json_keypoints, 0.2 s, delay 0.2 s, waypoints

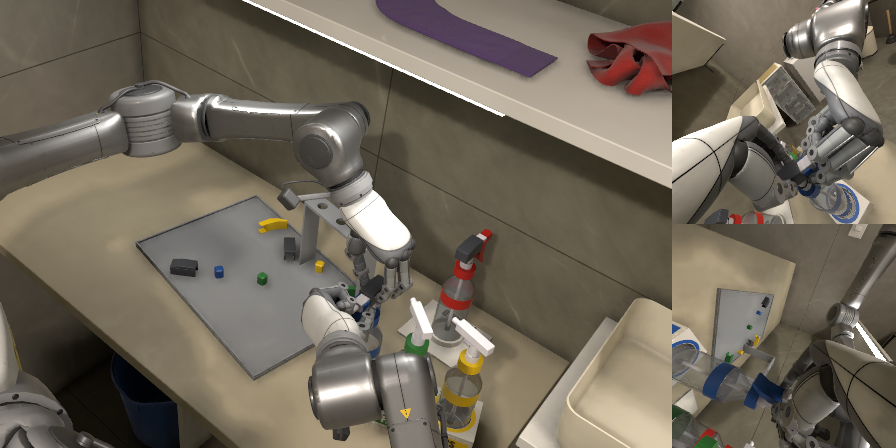R 581 -130 239, 93 19 -31, -20 98 -1, 7, tips 16 34 133, 17 65 135, 7 48 68, -11 47 60. L 614 -128 259, 11 -2 -99, -17 98 -4, 17, tips 15 -30 134, 24 -64 135, 6 -63 135, -11 -47 60. Base. Camera 29 -606 976, 55 55 -63, 75 -65 10
{"right": {"points": [468.8, -152.3, 276.6, 583.3, -143.1, 239.3, 578.0, -116.9, 239.1], "thumb": [15.9, 33.9, 133.1], "index": [17.0, 65.4, 135.0], "middle": [7.5, 48.3, 67.7], "ring": [-11.5, 46.7, 60.3]}, "left": {"points": [600.4, -125.9, 378.5, 610.7, -110.2, 258.6, 617.0, -146.5, 260.1], "thumb": [15.2, -30.3, 134.1], "index": [24.1, -63.6, 135.1], "middle": [6.4, -63.3, 135.0], "ring": [-10.8, -47.1, 60.1]}, "base": [0.0, 0.0, 0.000]}

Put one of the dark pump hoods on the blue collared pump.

{"right": {"points": [474.3, -152.0, 276.6, 588.1, -139.7, 239.3, 584.2, -120.1, 239.2], "thumb": [18.9, 63.9, 121.1], "index": [22.7, 32.6, 119.2], "middle": [7.4, 48.4, 67.8]}, "left": {"points": [598.2, -126.7, 378.6, 608.5, -118.8, 258.8, 612.1, -140.4, 259.7], "thumb": [19.2, -64.2, 121.1], "index": [22.3, -47.9, 128.9], "middle": [6.1, -49.2, 128.0], "ring": [-10.8, -47.2, 60.2]}, "base": [0.3, 0.1, 0.000]}
